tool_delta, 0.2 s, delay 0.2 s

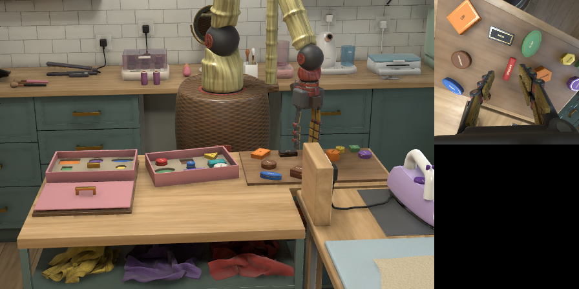R 283 744 2092, -2 100 0, 87 2 49, 55. Camera 829, 0 34 94, 100 1 0

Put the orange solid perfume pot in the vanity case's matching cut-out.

R479587507498499494500
